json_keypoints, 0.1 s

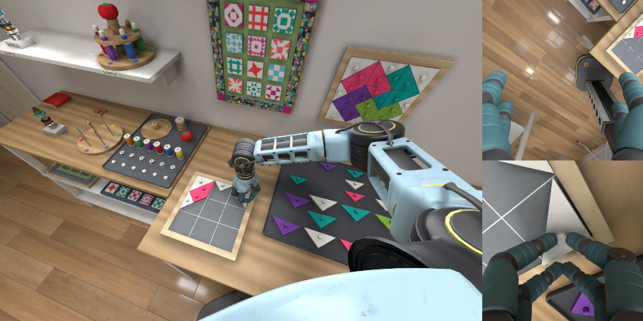R 426 -165 47, -8 -2 -100, 30 -96 -1, 7, tips 19 -13 131, 19 11 131, -19 6 130, -19 -6 130. L 472 391 553, 0 0 -100, 0 -100 0, 112, tips 19 66 131, 19 -66 131, -19 -66 131, -19 66 131. Base. Head -21 52. Camera 124 -26 686, 57 -22 -79, -36 -93 0
{"right": {"points": [436.2, -162.8, 166.8, 422.4, -151.9, 47.4, 430.4, -177.9, 47.2], "thumb": [18.5, -12.5, 130.5], "index": [18.6, 10.9, 130.8], "middle": [-18.6, 5.8, 130.1], "ring": [-18.6, -5.8, 130.1]}, "left": {"points": [472.1, 391.4, 672.6, 471.8, 325.5, 552.7, 471.9, 457.2, 552.6], "thumb": [18.6, 66.1, 131.1], "index": [18.6, -66.1, 131.0], "middle": [-18.6, -66.1, 131.0], "ring": [-18.6, 66.1, 131.0]}, "base": [0.0, 0.0, 0.000], "head": [-0.368, 0.908]}

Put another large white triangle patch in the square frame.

{"right": {"points": [438.6, -163.4, 162.4, 425.8, -155.8, 42.9, 431.7, -175.0, 42.7], "thumb": [18.5, -8.5, 128.5], "index": [18.6, 4.9, 128.3], "middle": [-18.6, 0.3, 127.6], "ring": [-18.6, -0.3, 127.6]}, "left": {"points": [472.1, 391.4, 672.6, 471.9, 325.6, 552.6, 471.9, 457.3, 552.6]}, "base": [-0.2, -0.1, 0.000]}
